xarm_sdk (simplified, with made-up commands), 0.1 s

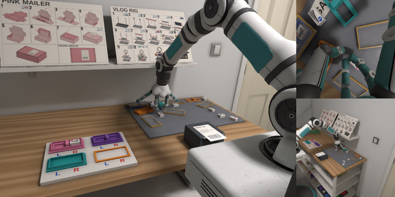R 754 5 47, 25 -5 -97, -95 18 -26, 18, tips 0 -17 146, 113 -37 129, 10 13 146, -10 14 146, -112 -36 130. Base. Camera -149 446 453, 87 -36 -34, -37 -93 4
arm.set_servo_cartesian([754.2, 5.4, 47.5, -165.0, -0.1, -100.9])
arm.set_gripper_position(96)
arm.move_thumb(0.0, -17.1, 146.5)
arm.move_index(112.7, -36.6, 129.3)
arm.move_middle(9.9, 13.2, 146.5)
arm.move_ring(-10.1, 13.8, 146.3)
arm.move_little(-112.2, -36.0, 130.0)
base.move(0.0, 0.0, 0.0)

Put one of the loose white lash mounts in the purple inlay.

arm.set_servo_cartesian([756.1, 1.9, 33.4, -164.7, -0.1, -100.8])
arm.set_gripper_position(98)
arm.move_thumb(0.0, -17.5, 146.6)
arm.move_index(112.9, -36.7, 129.1)
arm.move_middle(10.2, 13.4, 146.6)
arm.move_ring(-10.4, 14.0, 146.5)
arm.move_little(-113.0, -36.2, 129.4)
base.move(-0.1, 0.1, 0.0)
